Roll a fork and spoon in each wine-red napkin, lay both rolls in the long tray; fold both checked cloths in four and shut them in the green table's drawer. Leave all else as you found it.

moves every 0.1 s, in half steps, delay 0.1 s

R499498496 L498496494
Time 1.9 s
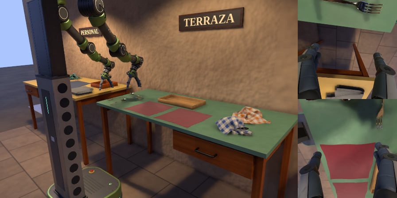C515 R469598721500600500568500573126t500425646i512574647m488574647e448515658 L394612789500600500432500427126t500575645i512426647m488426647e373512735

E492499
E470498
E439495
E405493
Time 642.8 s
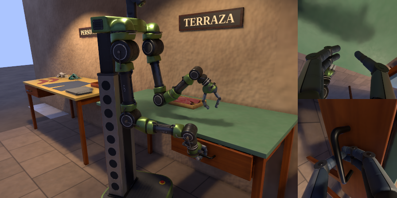C515 R581663540559554560538416538000t500492644i512495641m488495642e476607547 L603606586513599489596485476035t500526646i512475647m488474647e526606640

R514492514m500496498
R516492515t500514494i500501500m500498499
R516492515t500510497i500504502m500501501
R516492515t500506498i500507503m500504502
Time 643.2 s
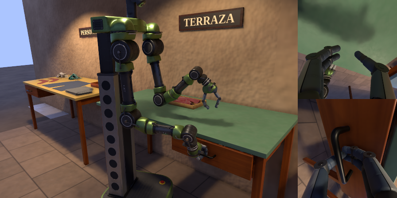C515 R582663541561551561536414536000t500491644i512497641m488496643e476607547 L603606586513599489596485476035t500526646i512475647m488474647e526606640

R516492515t500504499i500508504m500505503
R516494515t500505498i500507503m500505502
R516494515t500506498m500504502
R514494514t500508497i500505502m500503501
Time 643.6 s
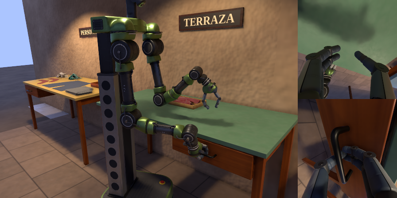C515 R583663542561550561536414536000t500491645i512497642m488497643e477607547 L603606586513599489596485476035t500526646i512475647m488474647e526606640

R514492514
Rt500509497i500504502m500502501
Rt500510496m500501501
Rt500511495i500503501
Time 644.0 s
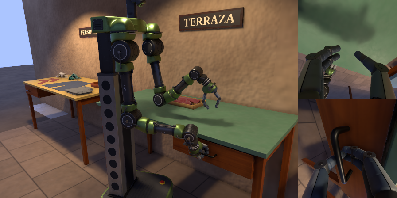C515 R584663542561550561536414536000t500491645i512497642m488497643e477607547 L603606586513599489596485476035t500526646i512475647m488474647e526606640

Rt500512495i500502501m500499500
hold
Rt500513494i500501500
R510494509t500514494m500498499
R510494511t500515493i500501500
R513494512i500499500m500497499
R514494514t500516492m500496498
hold
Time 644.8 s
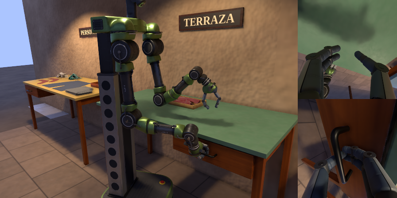C515 R584663543561551561536414536000t500491645i512497642m488496643e477607547 L603606586513599488596485476035t500526646i512475647m488474647e526606640

Rt500512495i500502501m500499500
R513494512t500508497i500505502m500502501
Rt500505498i500507503m500505502
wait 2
R504494505t500503499i500510504m500507503
R496496495t500494501i500518505m500517505
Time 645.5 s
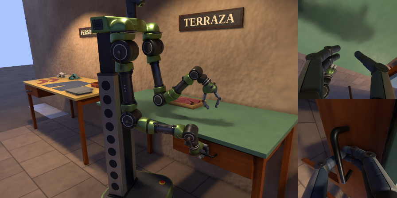C515 R584663543561550561536414535000t500490644i512497642m488496642e477607546 L603606586513599489596485476035t500526646i512475647m488474647e526606640

R490496491t500484501i500528505m500523504
R487496488t500481501i500525504m500529504
R488496490i500524504m500528503
R490496491i500527503m500527502
